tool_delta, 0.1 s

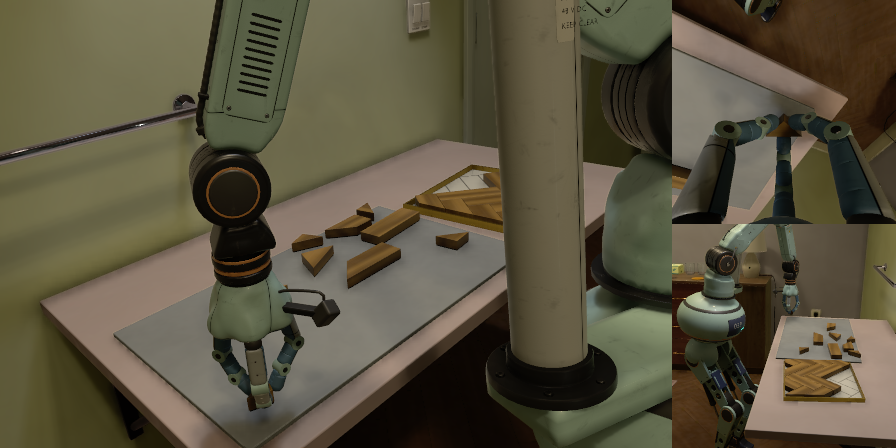R -121 421 512, -1 100 0, -78 0 -63, 15, tips 0 -15 146, 13 7 146, -14 8 146. Base. Camera 478, -4 40 92, 100 9 0

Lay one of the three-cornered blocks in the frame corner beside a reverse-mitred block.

R484472491500501514485t500503499i494497497m506496497 B500500500
